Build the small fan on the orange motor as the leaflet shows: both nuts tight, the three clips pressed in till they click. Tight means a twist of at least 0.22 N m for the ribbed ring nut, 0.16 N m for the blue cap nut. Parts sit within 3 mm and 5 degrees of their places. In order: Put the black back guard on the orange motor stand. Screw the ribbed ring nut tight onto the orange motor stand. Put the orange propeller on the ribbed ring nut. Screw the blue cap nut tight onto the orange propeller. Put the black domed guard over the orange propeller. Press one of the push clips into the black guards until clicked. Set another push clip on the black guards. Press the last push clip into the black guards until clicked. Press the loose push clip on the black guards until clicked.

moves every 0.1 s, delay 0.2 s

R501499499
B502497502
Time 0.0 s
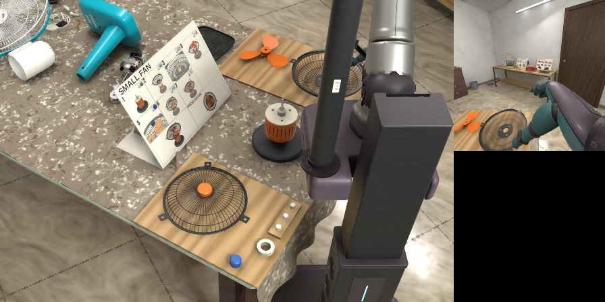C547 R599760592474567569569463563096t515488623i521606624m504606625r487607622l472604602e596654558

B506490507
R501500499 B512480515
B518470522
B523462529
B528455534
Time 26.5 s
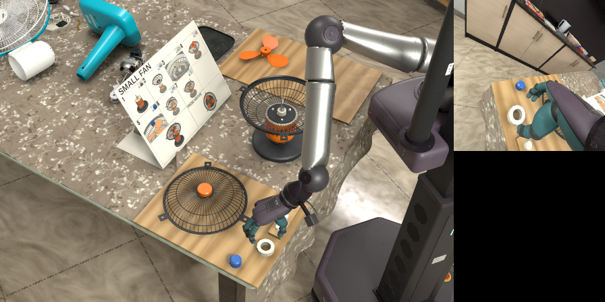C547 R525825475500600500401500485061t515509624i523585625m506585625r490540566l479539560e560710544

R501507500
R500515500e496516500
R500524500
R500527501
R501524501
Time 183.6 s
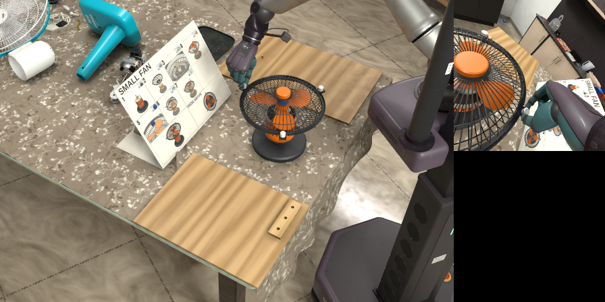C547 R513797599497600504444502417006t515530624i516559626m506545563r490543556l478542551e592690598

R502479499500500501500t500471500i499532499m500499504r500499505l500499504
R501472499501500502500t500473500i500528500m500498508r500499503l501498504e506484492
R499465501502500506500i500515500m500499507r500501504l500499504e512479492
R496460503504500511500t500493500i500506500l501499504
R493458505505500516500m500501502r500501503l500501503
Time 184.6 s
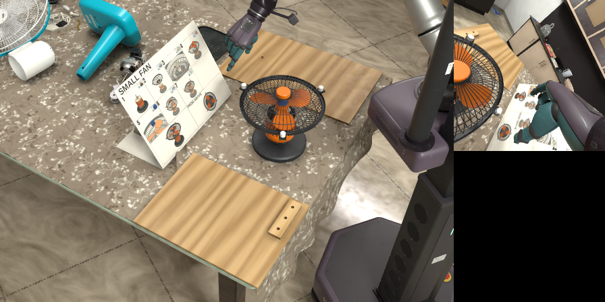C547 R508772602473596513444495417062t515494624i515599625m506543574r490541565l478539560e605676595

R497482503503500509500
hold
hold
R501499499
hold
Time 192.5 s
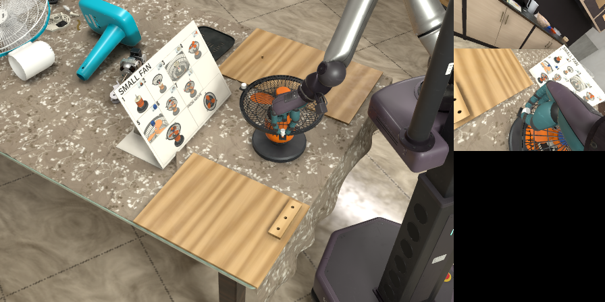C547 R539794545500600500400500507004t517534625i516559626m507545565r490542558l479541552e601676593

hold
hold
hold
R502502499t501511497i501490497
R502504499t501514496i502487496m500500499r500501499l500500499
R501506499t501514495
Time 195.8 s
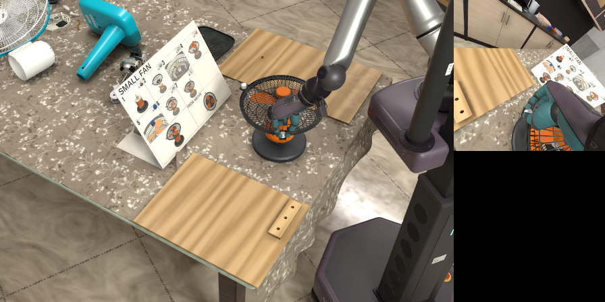C547 R540797543500600499400500506000t514535624i516556625m507545563r490543556l478542550e600679594

R501498503t500492500i499509500m500499505r500498504l500498503
Rt500493499i498509499m500498507r500499504l501497504
R501498500t500496500i498506500m500498508r500498507l500498504
R501498499t501500500i499501500m500500505
Rm500501504r500500504l501498503
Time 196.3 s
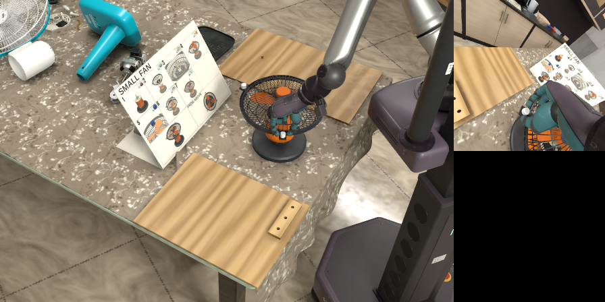C547 R539796545500600500400500507012t514527624i516565625m507543567r490541559l478540553e600678594

Rm500500502r500500502l501499503
Rm499500502r500500502
Rr500500502l500500502
hold
Rt500505500i500496500r500500501l500501502
hold
R501500499t500505500i500496500
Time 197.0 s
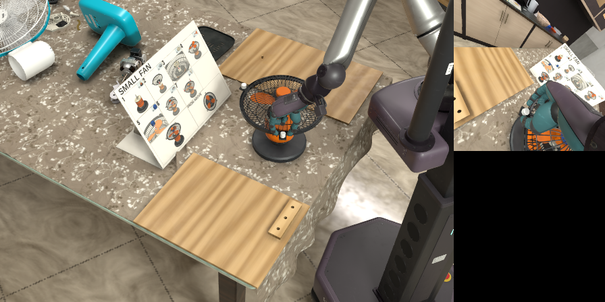C547 R539796545500600500400500507013t515527624i515567625m506543574r490541566l479538559e600677593

R501501499t500505500i500495500
Rt500505500
Rt500499500i501495500
R501500500t500502499i500499499
Rt501509498i501494498r500500499l501500499
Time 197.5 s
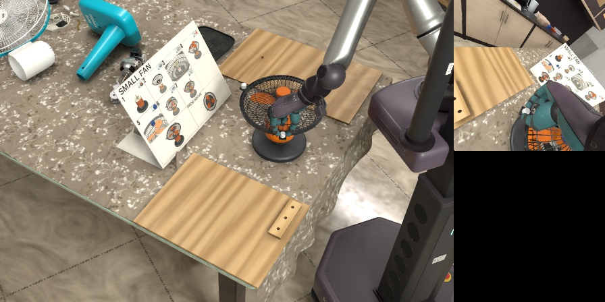C547 R539796545500600500400500507004t515533625i516561626m506543574r490541566l478539560e600678594

Rt501515495i501489496m500500497r500500497l501500497
Rt501518494i502485495
R501498500m501500497r500500497l501500497
R501497500m500500497r500500497l500500498
R501496500m500500497l500500498
Rm500500497r500500497l500500498
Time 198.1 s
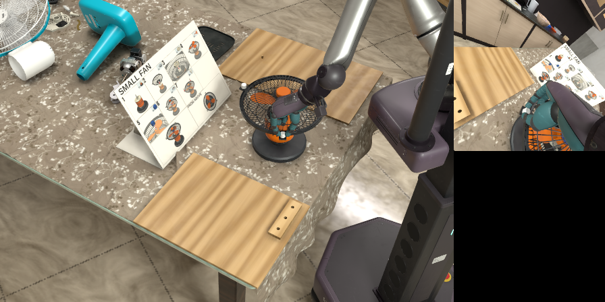C547 R539796545500600500400500507002t515534624i516559625m506543571r490540563l479539557e600678594

hold
Rm500500497r500500497l500501498
hold
hold
R501499500t500508498i501493498
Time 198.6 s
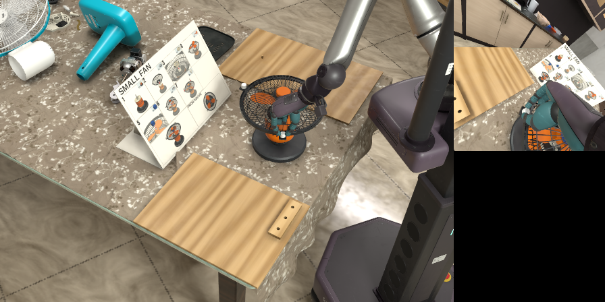C547 R539796545500600500400500507003t515534624i516559625m506544567r491540559l479540554e600677593

R501500500t500501500i500500501m500500501r500500501l500499501
Rt500498500i500502500
R501498500t500496500i499504500
R501494499t500490499i500510499m500500502r500500502l500500502
R502487499t500478499i500522499m500501503l501499502
R502479498500500501500t500470500i499531500m500501504r500500502l501499503e515482491
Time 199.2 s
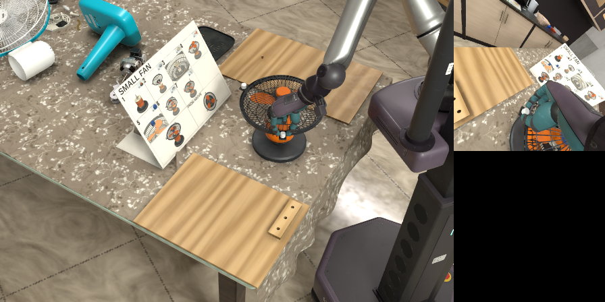C547 R539796545500600500400500507008t515530625i515562626m506544567r491540559l478539554e600678593

R502471498500500502500t500475500i500528500m500500505r500500502e522477488
R503465495500500507500t500483500i500517500m500499504l500500502e526477490
R503460491500500512500m500499503r499500502l500500502e527479494
R504459487500500517500r499500502e525486500
R504459485499500520500r500500502e521492504
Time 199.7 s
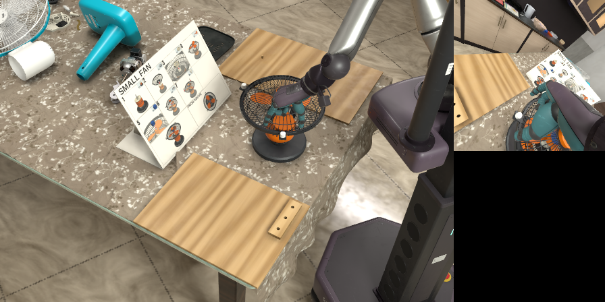C547 R539784544495600500400495507061t515496625i515599626m506544573r491540562l479538557e608669589

R504460483499500522500r500500502l500501501e516496505
R504460483499500522500r500500502e511498504
R503465485500500520500
R502472488500500516500
R502483492499500510500
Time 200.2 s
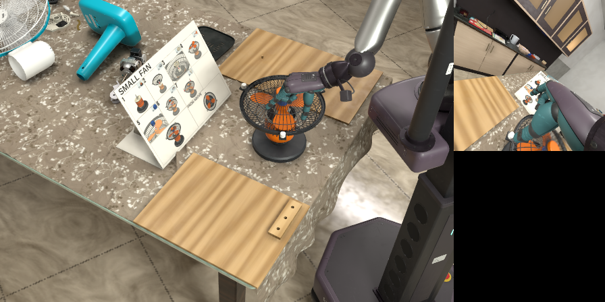C547 R539766537465594501407465507062t515494625i515599626m506543574r490540566l479539559e617665589

hold
hold
hold
hold
hold
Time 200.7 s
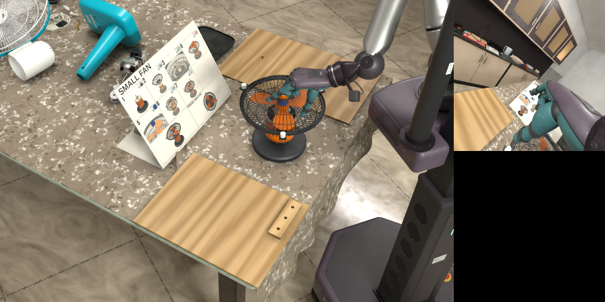C547 R539760535454589500411454507062t515494625i515599626m506543574r490540566l479539559e618664589

R501500500
hold
R501500500
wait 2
R501507503501500496500t500511500i500489500
R500516507501500490500
R499526512500500484500t500510499i500491499
R498532514500500480500t499509499i500491499
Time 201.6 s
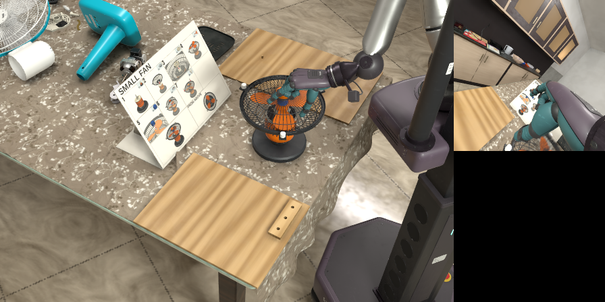C547 R539762535457590501410457507053t516500625i515592626m506543574r490540566l479539559e617665590

R499537516500500478500t499511500i500489500e490502496
R499538516500500478500t500512500i500488500e485503494
R499540515500500480500t500510500i500488500e478509496
R499541512500500483500t500509500i500489500e472514500
R500540507501500489500t500509500i500495500e469524508
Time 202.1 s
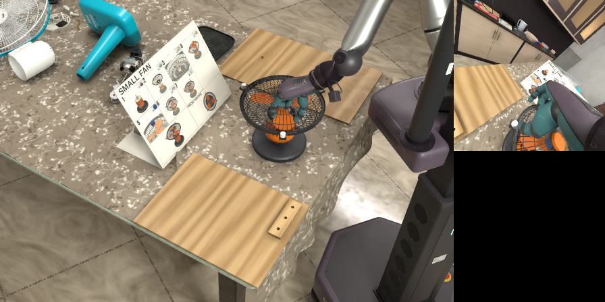C547 R539778542487599500401487507028t515517624i515576625m506543574r490540566l479539559e614665588

R501536503t500501500e471529515
R502528501t501503499i501493499m500500499r500500499
R501519500500500500500t500503500i500497500m500500501r500501500
R501510499t500505499i500496499m499500500
R501505499t500502500i499502500m500500501r500500501
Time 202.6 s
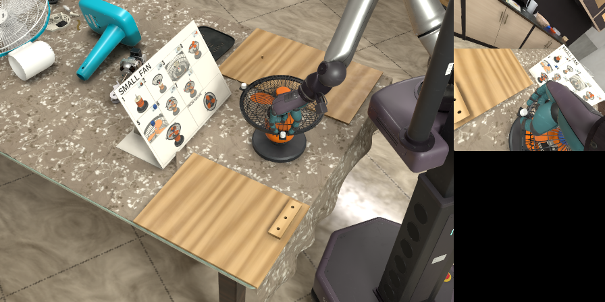C547 R539795545500600500400500507015t515525624i516565625m507543574r490540566l479539559e602675592

hold
hold
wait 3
R502498500t500503500i500496500
R502497500500499500500
Rt500503500i500496500
